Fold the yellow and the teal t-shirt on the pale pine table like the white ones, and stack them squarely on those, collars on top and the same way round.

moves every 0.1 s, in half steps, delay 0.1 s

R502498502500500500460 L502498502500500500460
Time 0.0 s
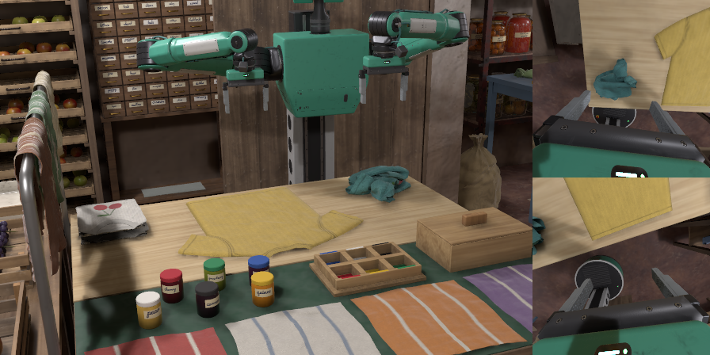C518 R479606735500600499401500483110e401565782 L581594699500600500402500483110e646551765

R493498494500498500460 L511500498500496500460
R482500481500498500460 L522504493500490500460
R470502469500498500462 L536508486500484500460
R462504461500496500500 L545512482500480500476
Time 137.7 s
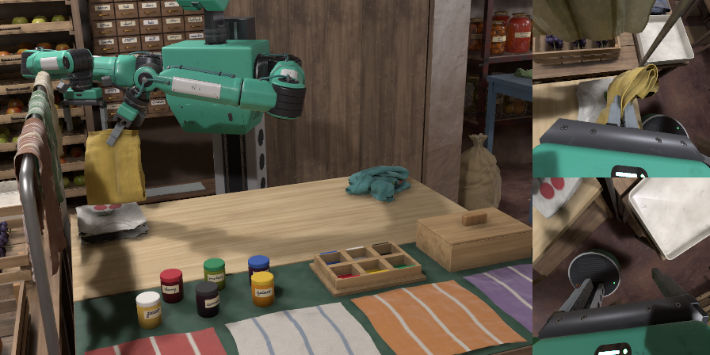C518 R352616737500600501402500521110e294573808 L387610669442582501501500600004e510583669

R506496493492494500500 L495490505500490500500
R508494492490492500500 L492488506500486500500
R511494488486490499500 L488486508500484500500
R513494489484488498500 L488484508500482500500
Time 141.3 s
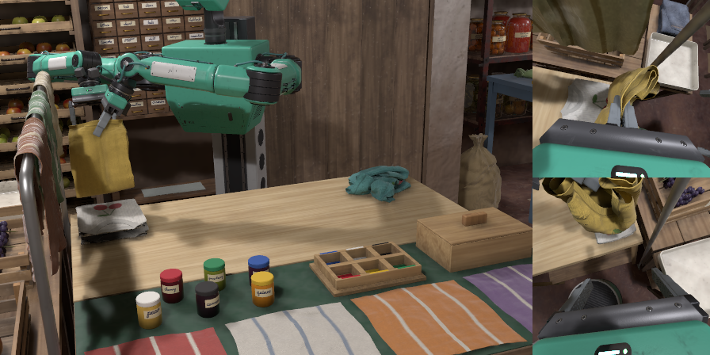C518 R362612724513587452402504481110e295578819 L375606679446582481467500595004e494574671

hold
L500502508500498502500
L498506516500494502500
L496510520500492500500
L496512520500494500500
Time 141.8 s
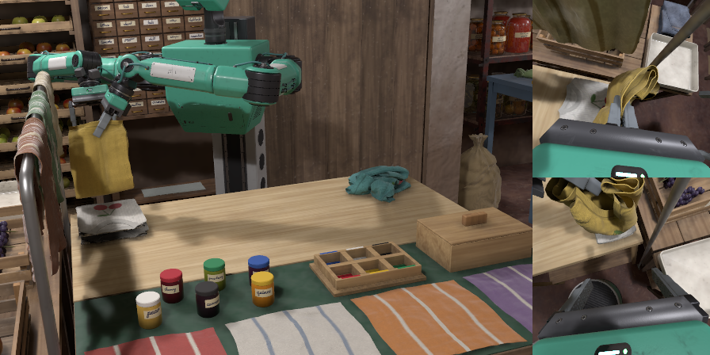C518 R362612724513587452402504481110e295578819 L374607681446582480465500594004e494574672

L499516514500494500500
L502520509500494500500
L503524503503496503500
L504530499505498503500
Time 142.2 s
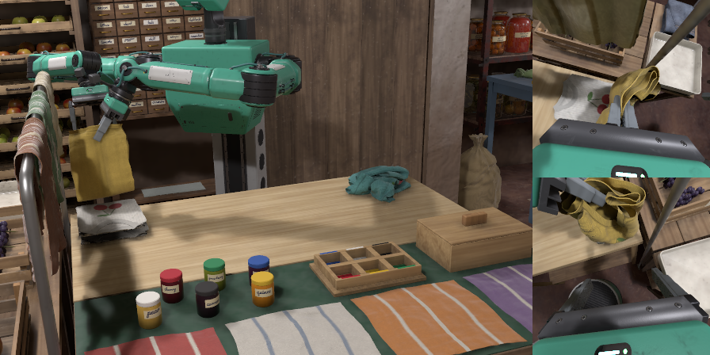C518 R362612724513587452402504481110e294578819 L373611684447582478461500592004e492575672

L506530493507498504500
L506524491509500504500
L507518487511500505500
L508514483511502505500
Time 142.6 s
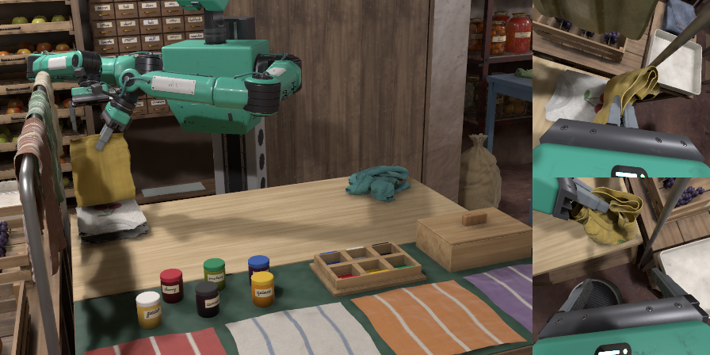C518 R362612724513587452402504481110e295578819 L374617682445582483461493592004e494581671

L509512477513502505500
L512512476513500505500
L512510474513500507500
L512512476511502507500
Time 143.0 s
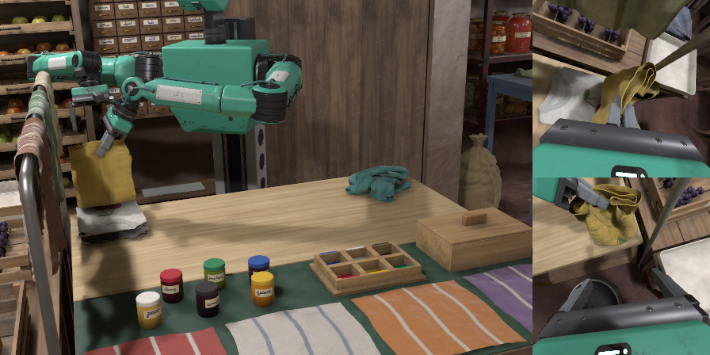C518 R362612724513587452402504481110e295578819 L376620677442581490462483591004e498586670

L511512478513502505500e519518498
L509512477513500505500e515518499
L509510477511500505500
L511512480511502505500
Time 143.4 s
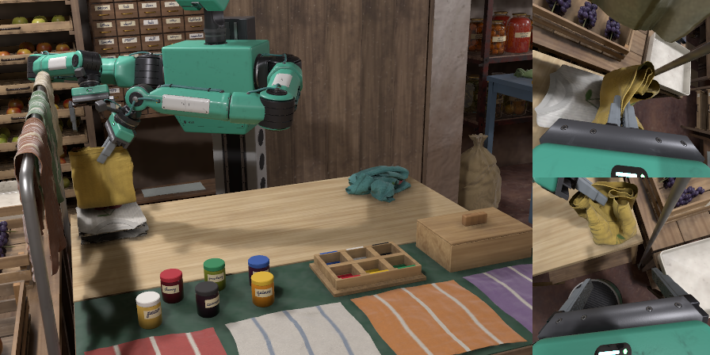C518 R362612724513587452402504481110e295578819 L377623672439579498464474589004e503591670

L511512480511502505500
L508512481511500505500
L508510483509500504500
L507510485509500504500
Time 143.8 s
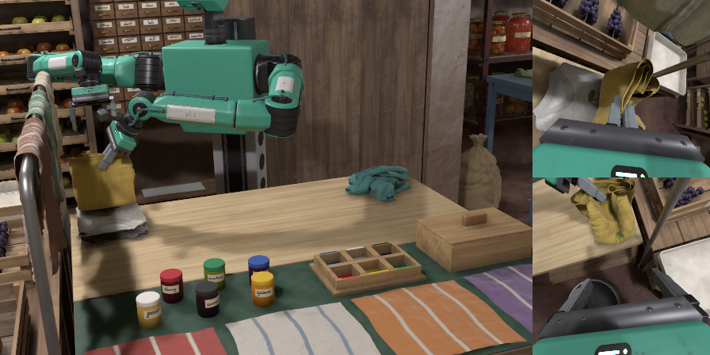C518 R362612724513587452402504481110e295578819 L379626667436577506466465587004e506597670

L507508485507500504500
L507508487507500504500
L507506487507500504500
L507504489505500503500
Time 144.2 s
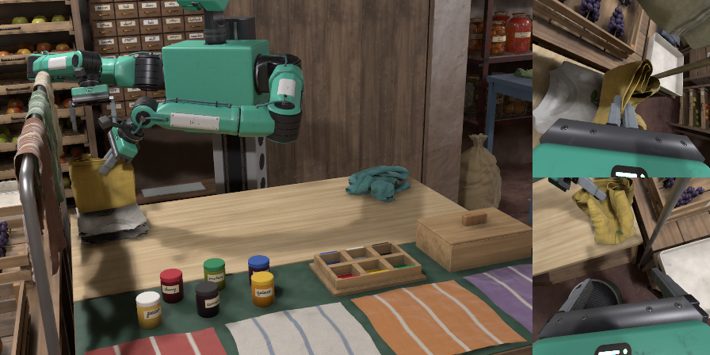C518 R362612724513587452402504481110e295578819 L380628664434575510467459585004e507600671

L505502495504500501500
hold
hold
hold
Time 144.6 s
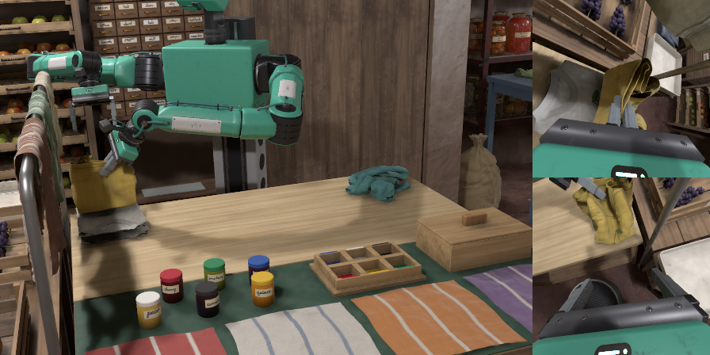C518 R362612724513587452402504481110e295578819 L381629663434574511467458584004e508601671

hold
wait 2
L503500497502500500500
L506500493503502503500
L507502489505502503500
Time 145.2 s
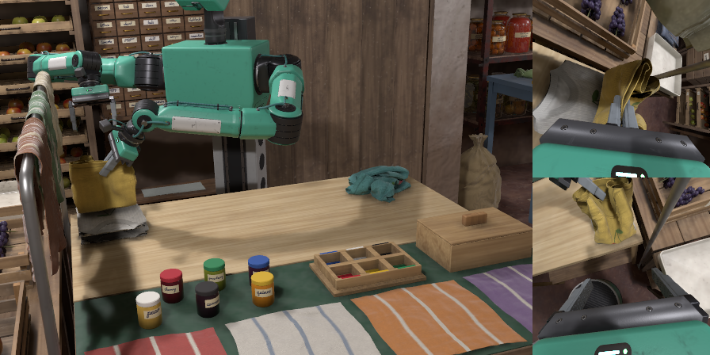C518 R362612724513587452402504481110e295578819 L381629663434574511467458584004e508601671

L507502487507500504500
L507504487508500502500
L507506485508500502500
L507508485507500504500
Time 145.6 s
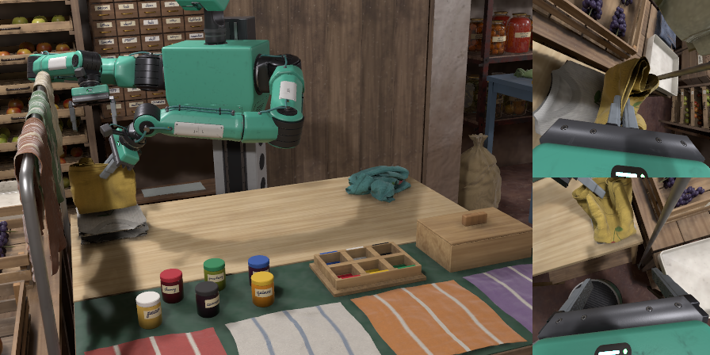C518 R362612724513587452402504481110e295578819 L382630659433572516469453582004e508604671

L508508483507502504500
L508508483509502504500
L508510483509500504500
L508512483509500504500
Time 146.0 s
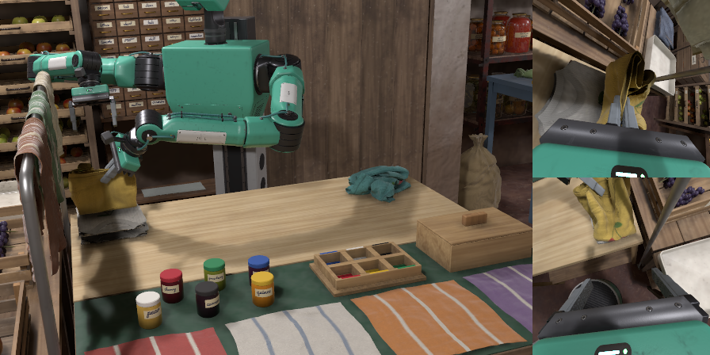C518 R362612724513587452402504481110e295578819 L383633656431569521471447579004e509608672

L508512481509502504500
L508514483511502505500
L510516482512500503500
L508518481510500502500
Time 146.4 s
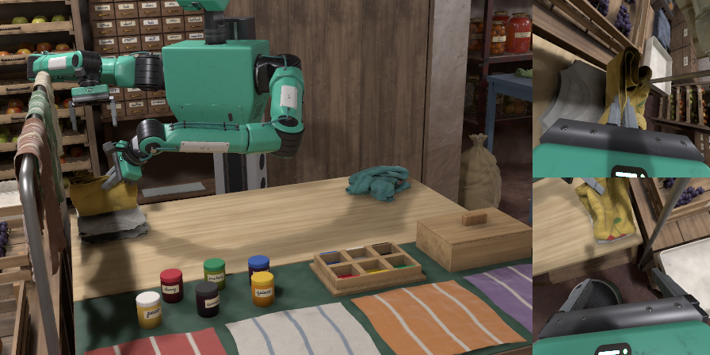C518 R362612724513587452402504481110e295578819 L384635652430566526473441576004e508611673

L508520483509502504500
L507522485509502504500
L508520483509500504500e491512504
L507520485509500504500
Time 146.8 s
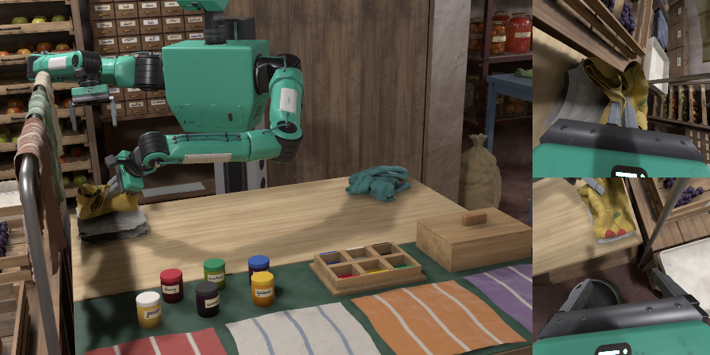C518 R362612724513587452402504481110e295578819 L385640648428562531475435572004e507615674

L509522488507500504500
L507522489508502502500
L507520489508500502500
L506520493506500501500
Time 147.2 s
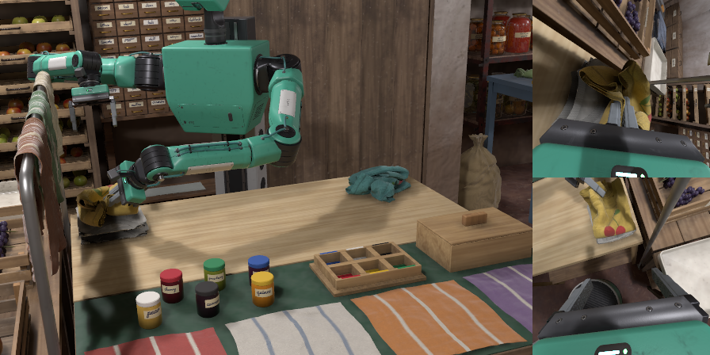C518 R362612724513587452402504481110e295578819 L387645645427559535477430568004e505618675

L505518495505500503500
L503516495
L503516495504500501500
L505514497504500501500
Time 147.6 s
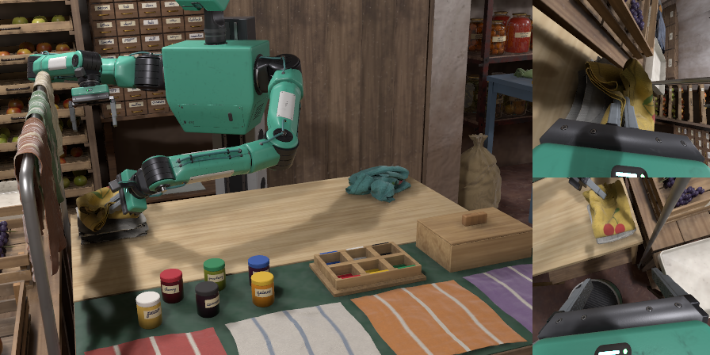C518 R362612724513587452402504481110e295578819 L387649643426556537478427565004e504620677

L505512497504500501500
hold
L502500500
hold
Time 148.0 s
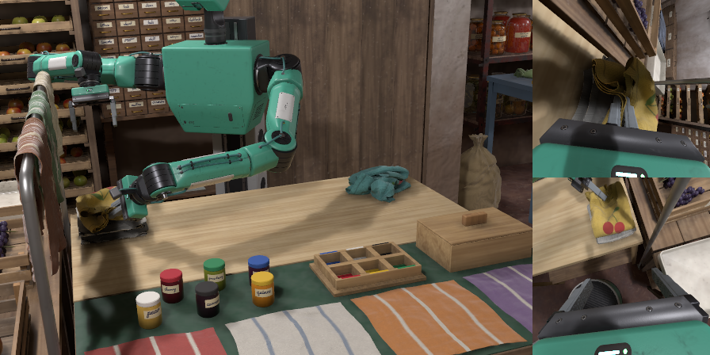C518 R362612724513587452402504481110e295578819 L388652642426555539478426563004e503622677

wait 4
L502498500500500500524
hold
hold
hold
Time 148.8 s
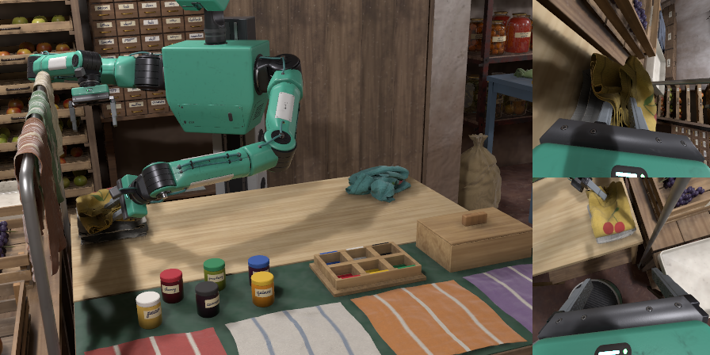C518 R362612724513587452402504481110e295578819 L387652642426555539478426564028e502622677

L502504500
L502504500500498500500
hold
L504502499
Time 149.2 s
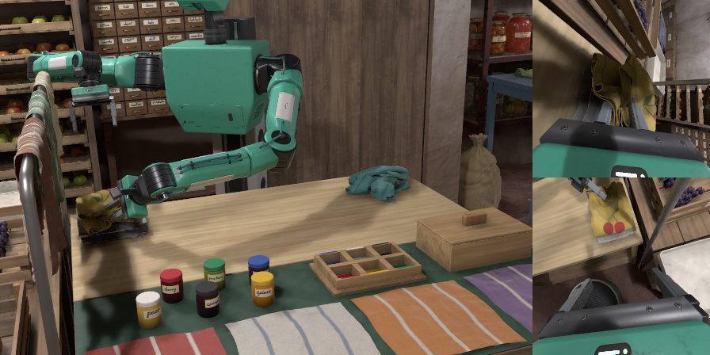C518 R362612724513587452402504481110e295578819 L388652642426555538478426563028e502622677

L507502495
L510504490
L514504483500500500500
L515506481
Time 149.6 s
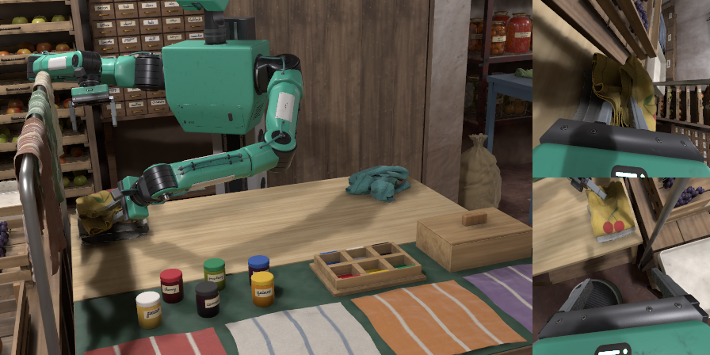C518 R362612724513587452402504481110e295578819 L388652641426555539478426563027e502622677

L517506477
L519506478
L519506478
L517504477
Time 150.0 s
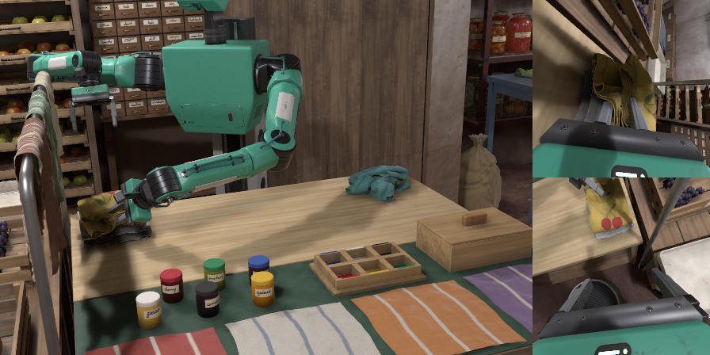C518 R362612724513587452402504481110e295578819 L392652636425554539479425563027e502621677

L517504477
L517504479
L517504479
L517504479
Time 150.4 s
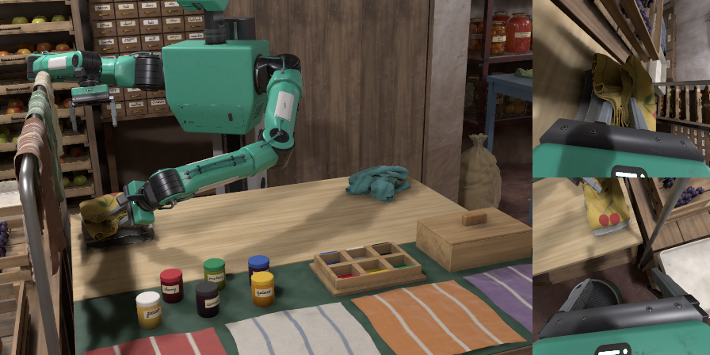C518 R362612724513587452402504481110e295578819 L394652633426554539479425563027e501620677

L517504481
L517504481
L517502481
L517502481
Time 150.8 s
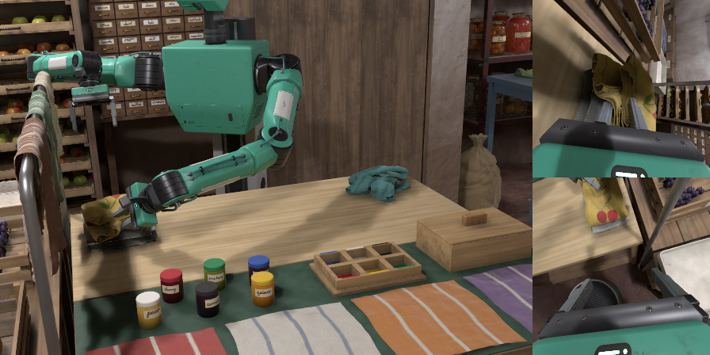C518 R362612724513587452402504481110e295578819 L396652628425554539479425563027e500619676

L516502485
L513502487
L510502490
hold
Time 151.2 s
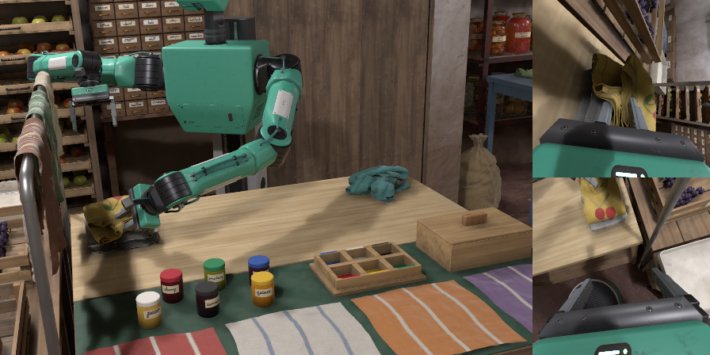C518 R362612724513587452402504481110e295578819 L398652626425554539479425563027e499618676

hold
L504502501
hold
L501502506e500496500
L497502514e504498499
L494502519
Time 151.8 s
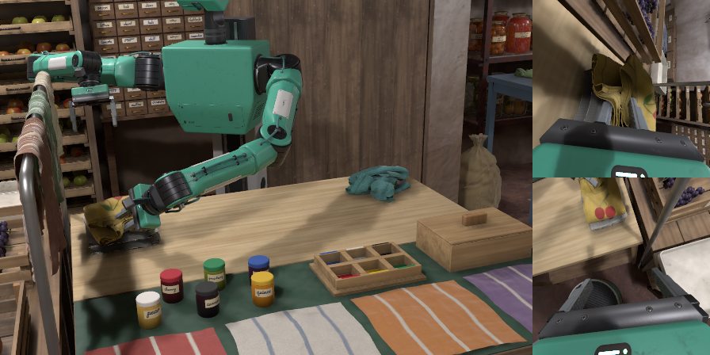C518 R362612724513587452402504481110e295578819 L398652626425554539478425563028e499617676

L493502521
L493502521
L491504521
L491504521
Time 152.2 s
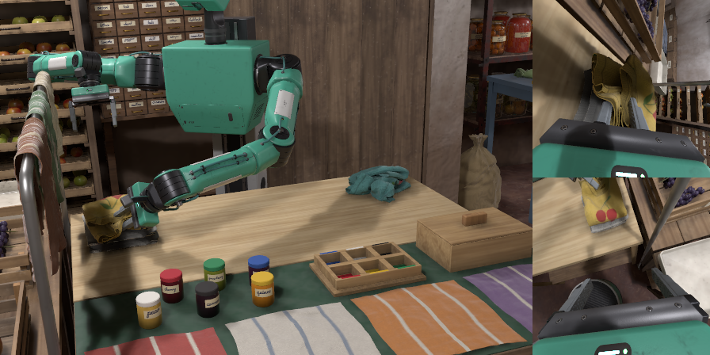C518 R362612724513587452402504481110e295578819 L397652629426555538478426563028e502618676

L493504521
L493502521
L491502521
L491502521
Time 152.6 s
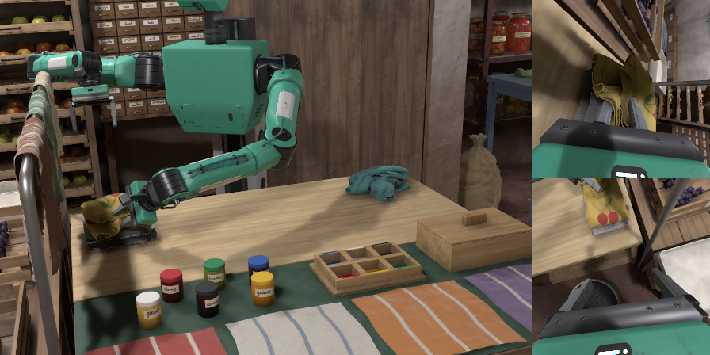C518 R362612724513587452402504481110e295578819 L395652632426555538478426563028e503619676

L493502521
L493502521
L491502521
L491502521
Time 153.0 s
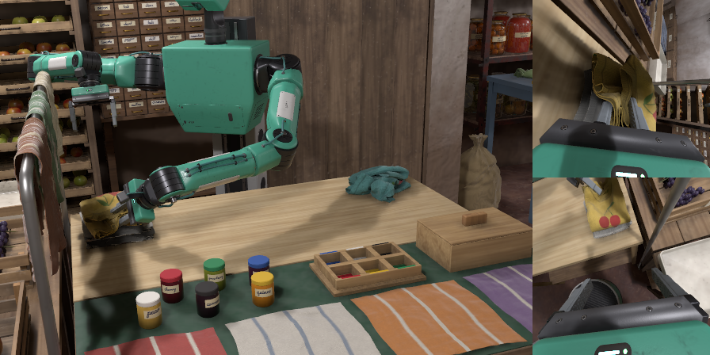C518 R362612724513587452402504481110e295578819 L393652636426555538478426563028e503621677

L493502521
L494504519
L494504519
L491502521
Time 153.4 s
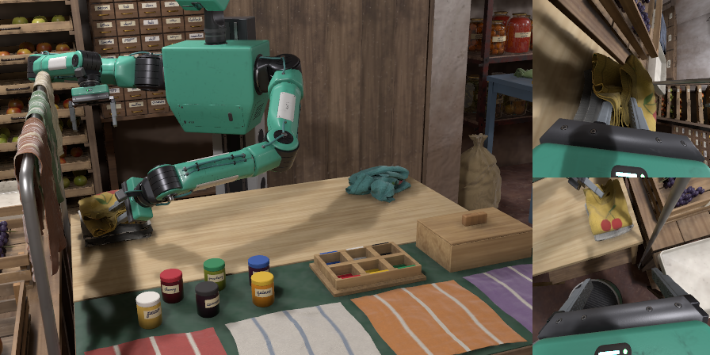C518 R362612724513587452402504481110e295578819 L391652639426555538478426563028e504622677

L491502521
hold
hold
hold
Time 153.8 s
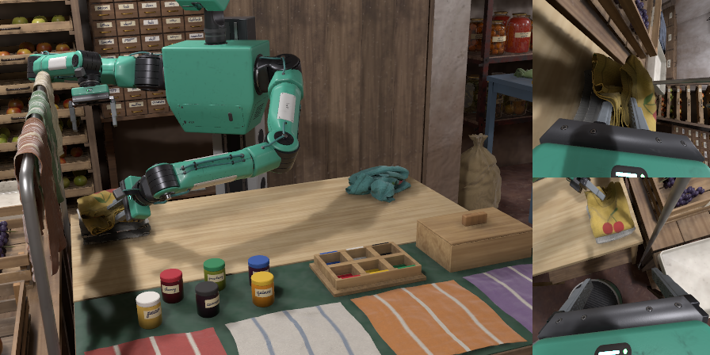C518 R362612724513587452402504481110e295578819 L389652642426555538478426563028e504622677

hold
L501500504
L501498504
L501494504
L501492504
L503492503
L504490501
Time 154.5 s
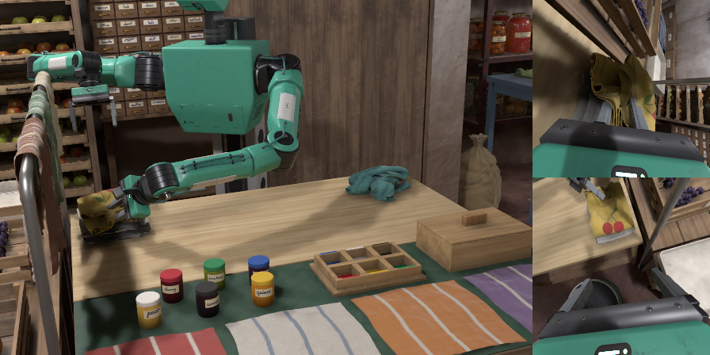C518 R362612724513587452402504481110e295578819 L389652642426555539478426563028e504622677

L504492499
L504494499
L507496495
L510494490
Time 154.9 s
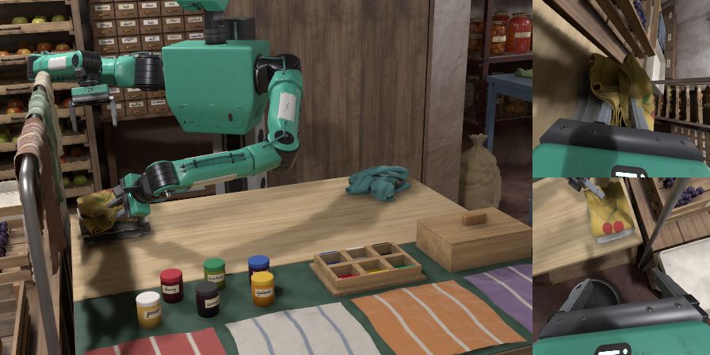C518 R362612724513587452402504481110e295578819 L389651642426555539478426563028e505622677

L513494487
L514496483
L517498481
L519496482e497488495
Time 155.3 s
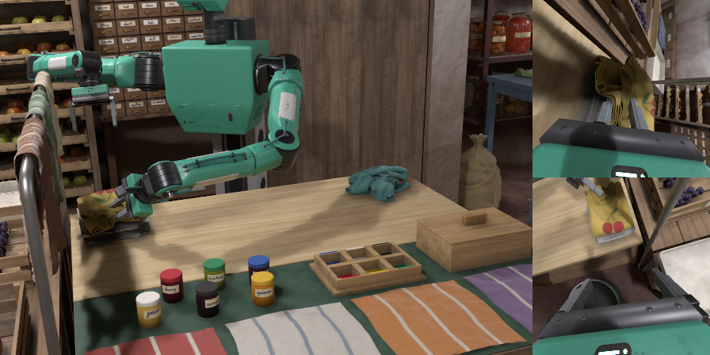C518 R362612724513587452402504481110e295578819 L392650639426555539478426563028e505621677

L519496482
L519496482
L518494484
L519492482
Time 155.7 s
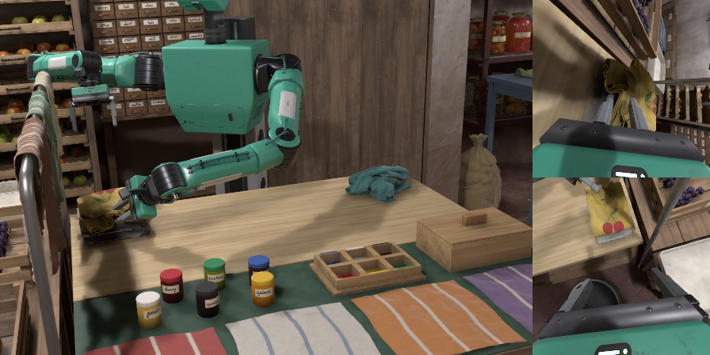C518 R362612724513587452402504481110e295578819 L395650635426555539478426563028e505619676

L519492482
L519492482
L520492484
L520490484
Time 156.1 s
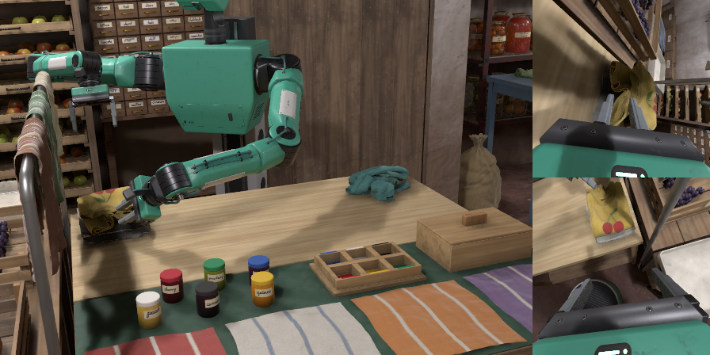C518 R362612724513587452402504481110e295578819 L399649631426555539478426563028e505618675

L518490484
L518492486
hold
hold
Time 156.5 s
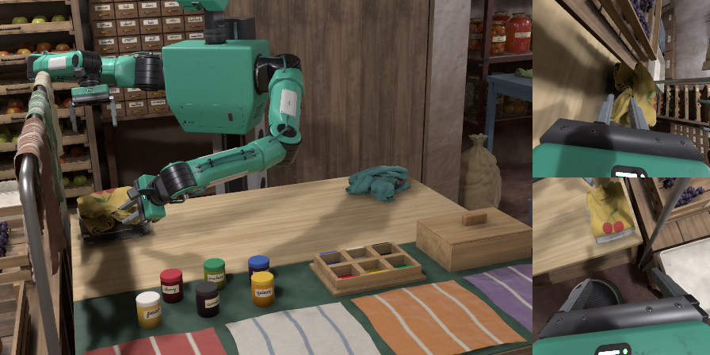C518 R362612724513587452402504481110e295578819 L402647627426555539478426563028e506617675

L502498500
hold
hold
hold
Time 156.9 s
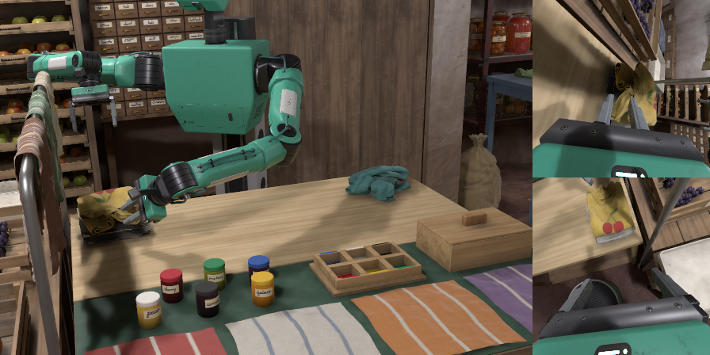C518 R362612724513587452402504481110e295578819 L402647627426555539478426563028e506616675

hold
L505484503497504495540
L512472503494506492540
L514460503490506490540
L514458503489508487540
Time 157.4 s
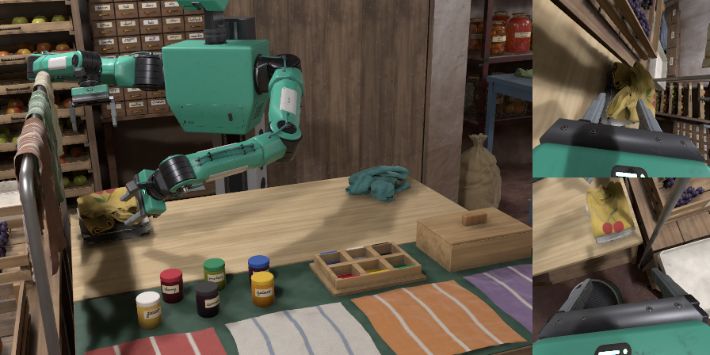C518 R362612724513587452402504481110e295578819 L404644627429559539477428566068e506614674

L511450505487510485534e494450488
L511450507486510482500e489444485
L509448506484510482500
L506450508482510480500
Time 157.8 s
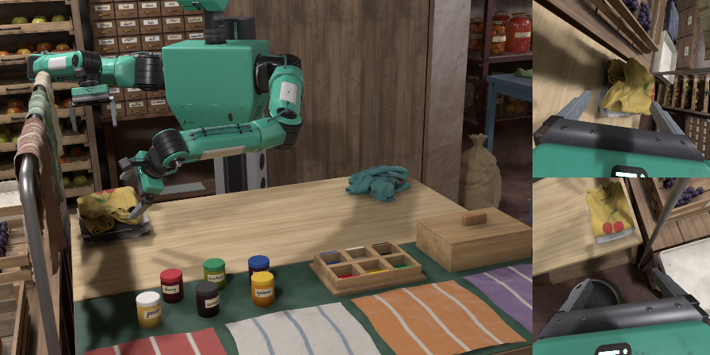C518 R362612724513587452402504481110e295578819 L405634628439570537474438574110e507605672

L498452518481510477500
L487452528479510475500
L479452538479508475500
L473454547479508475500
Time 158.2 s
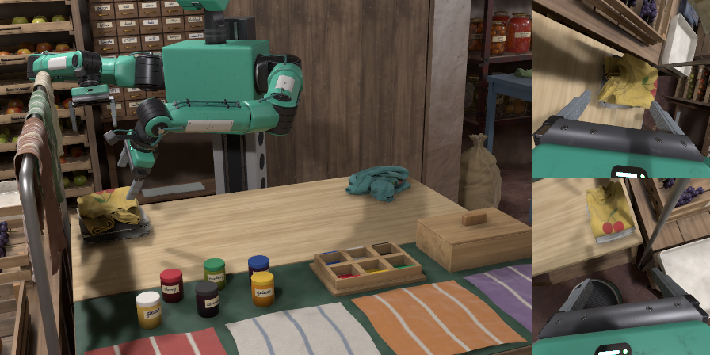C518 R362612724513587452402504481110e295578819 L403623633457586528469457585110e502591670

L470462553479508475500
L465466554479508475500e449444509
L466474550481506475500
L469480546481506475500
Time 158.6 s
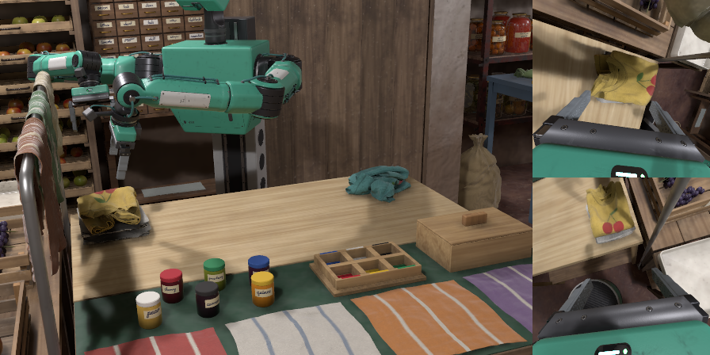C518 R362612724513587452402504481110e295579819 L395616644476596517467476591110e493580671

L472486541483504478500
L470486540484502478500
L471490537488502481500
L474492533489502483500
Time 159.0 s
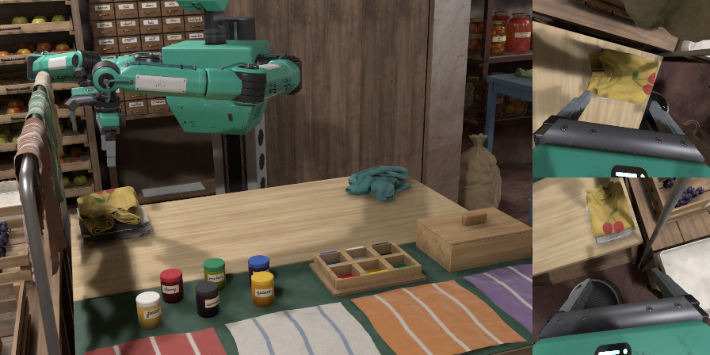C518 R362612724513587452402504481110e295579819 L389614651490599507467490594110e484574674

L479494528491502486500
L482496525490502490500
L493498515495500495500
L499498506
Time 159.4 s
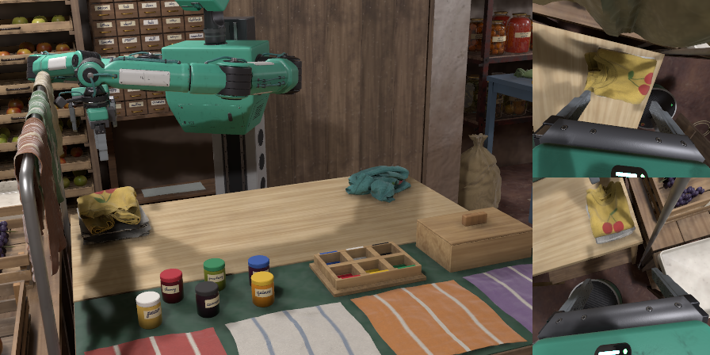C518 R361612724513587452402504481110e295578819 L384613656500600500467500595110e474570678

L504498499500500500500
hold
L502498502500498500460
L502502498500492500460
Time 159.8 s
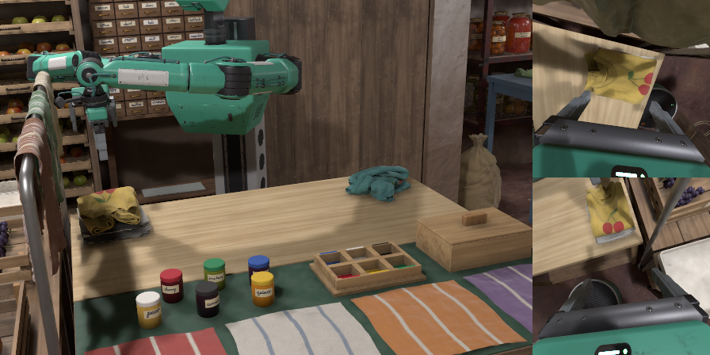C518 R362612724513587452402504481110e294578819 L384613656500600501467500594110e473570678

L503506495500484500460
L506510491500480500477e496500501
L504510491500476500500
L505510489498474502500
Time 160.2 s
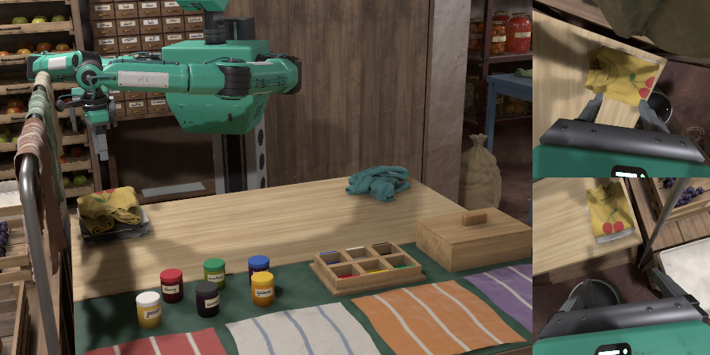C518 R362612724513587452402504481110e295578819 L384615654501600501456500590066e473571678

L504514491500474502500
L507514489500472500500
L507514487500470500500
L505514487498468500500
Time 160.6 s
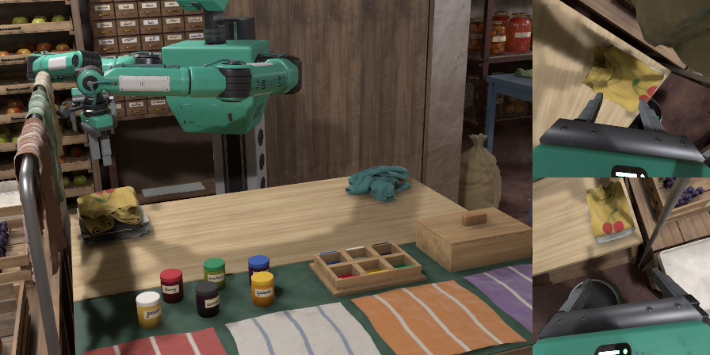C518 R362612724513587452402504481110e294578819 L385618652500600501439500579066e474572678

L505516487498466500500
L507516489500466500500
L507518487500466500500
L507518487500464500500
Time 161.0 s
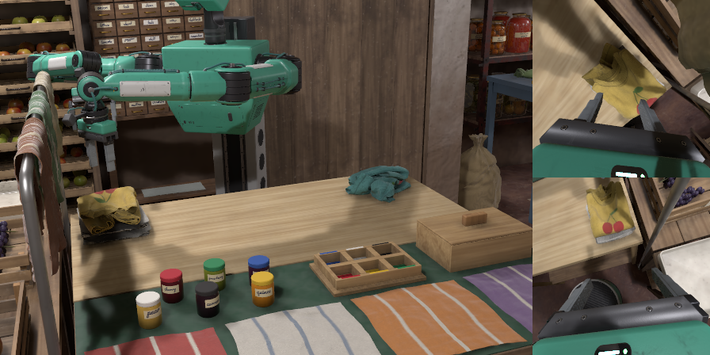C518 R362612724513587452402504481110e294578819 L386622649500600500422500562066e474574678

L505518487498464500500e497506503
L505518487498464502500e496504501
L507516487500464502500
L509516488500464500500
